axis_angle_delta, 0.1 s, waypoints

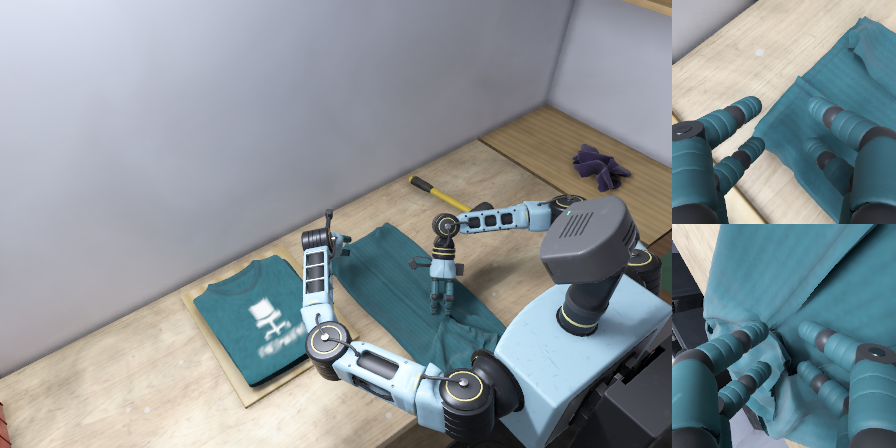R 381 -24 924, -50 45 -74, 55 -50 -67, 21, tips 18 -19 131, 19 19 131, -19 19 131, -19 -18 131. L 695 104 983, 47 -47 -75, -71 -70 0, 32, tips 19 24 131, 19 -24 131, -19 -24 131, -19 24 131. Base. Camera -155 610 2049, 60 -37 -71, -56 -83 -5

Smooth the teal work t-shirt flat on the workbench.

right position: 1.0 -0.9 0.5; rotation: -0.66 -0.72 -0.20 0.2; gripper: 2.3; thumb: 0.0 0.0 0.0; index: 0.0 0.1 0.0; middle: 0.0 0.1 0.0; ring: 0.0 -0.1 0.0
left position: 0.0 0.1 0.0; rotation: 0.57 0.72 0.39 0.4; gripper: 3.1; thumb: 0.0 -0.1 0.0; index: 0.0 0.1 0.0; middle: 0.0 0.0 0.0; ring: 0.0 -0.1 0.0
base: 0.0 0.0 0.0
